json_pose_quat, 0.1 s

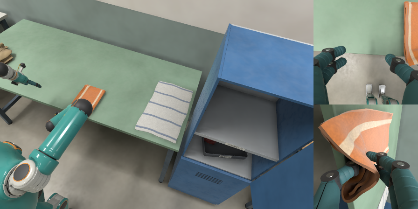R 564 -58 831, 87 -1 -49, 49 -1 87, 0, tips 0 -10 146, 12 8 147, -12 7 147. L 537 192 1002, 47 1 -88, 1 -100 -1, 69, tips 0 44 146, 12 -42 146, -12 -43 146. Base. Camera -25 -696 1911, 61 13 -79, 32 -94 9
{"right": {"position": [0.564, -0.058, 0.831], "rotation": [0.359, 0.615, 0.605, 0.355], "gripper": 0.000, "thumb": [0.000, -0.010, 0.146], "index": [0.012, 0.008, 0.147], "middle": [-0.012, 0.007, 0.147]}, "left": {"position": [0.537, 0.192, 1.002], "rotation": [0.006, -0.970, -0.002, -0.242], "gripper": 0.069, "thumb": [0.000, 0.044, 0.146], "index": [0.012, -0.042, 0.146], "middle": [-0.012, -0.043, 0.146]}, "base": [0.000, 0.000, 0.000]}

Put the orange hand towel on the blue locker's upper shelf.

{"right": {"position": [0.565, -0.058, 0.836], "thumb": [0.000, 0.022, 0.126], "index": [0.012, -0.016, 0.134], "middle": [-0.012, -0.017, 0.133]}, "left": {"gripper": 0.070, "index": [0.012, -0.043, 0.146]}}
